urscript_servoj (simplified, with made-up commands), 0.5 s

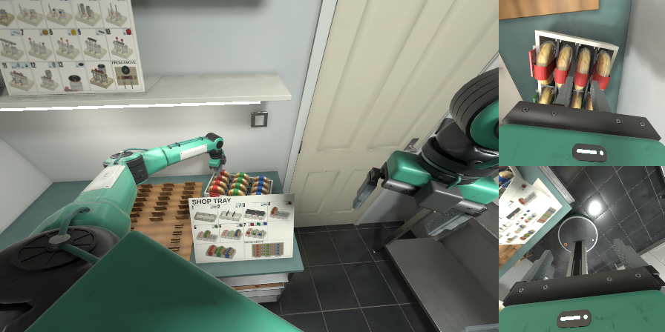R joints 108 41 -81 126 -67 98 -92, 403 -130 525, 0 0 -100, 0 -100 0, 110. L joints 58 51 -71 66 75 -76 -61, 656 483 134, 0 -1 -100, 97 26 0, 32. Torso joints 873. Base. Head 26 43. Camera 130 38 810, 66 32 -68, 44 -90 0
right: servoj([1.8877, 0.7123, -1.4163, 2.2063, -1.1610, 1.7104, -1.5988])
right: rq_move(0)
left: servoj([1.0119, 0.8906, -1.2363, 1.1563, 1.3022, -1.3262, -1.0706])
left: rq_move(180)
set_torso([0.873])
set_base([0.000, 0.000, 0.0000])
set_head([0.4551, 0.7497])

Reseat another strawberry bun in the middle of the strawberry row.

left: servoj([0.9886, 0.8680, -1.2368, 1.1168, 1.2968, -1.2972, -1.0870])
set_base([0.000, 0.000, 0.0004])
set_head([0.4535, 0.7492])
